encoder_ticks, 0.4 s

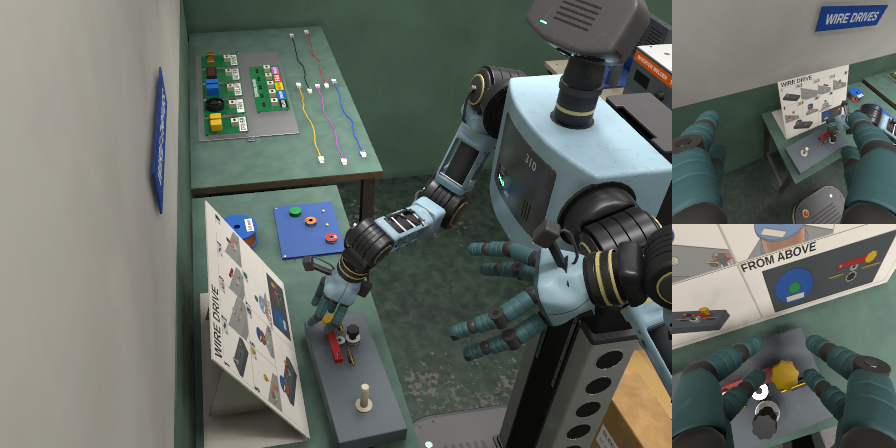R joints 13 4 -41 105 -8 -99 146, 450 -61 94, 38 -12 -92, -29 -96 0, 38, tips 18 -27 131, 19 27 131, -19 27 131, -19 -26 131. L joints -23 57 84 138 -67 90 -83, 328 333 510, 74 -44 -51, -45 -89 10, 112, tips 19 66 131, 19 -66 131, -19 -66 131, -19 66 131. Torso joints 785. Base. Camera 596 837 1056, -15 -77 -62, -98 18 1
2192,2097,1581,3245,1952,920,3705,38,18,-27,131,19,27,131,-19,27,131,-19,-26,131,1790,2699,3000,3624,1289,3069,1107,112,19,66,131,19,-66,131,-19,-66,131,-19,66,131,785,0,0,2048

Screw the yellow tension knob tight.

2290,2261,1565,3273,2357,1002,3139,38,18,-27,131,19,28,131,-19,27,131,-19,-27,131,1790,2698,2999,3623,1288,3069,1105,112,19,66,131,19,-66,131,-19,-66,131,-19,66,131,785,0,0,2048
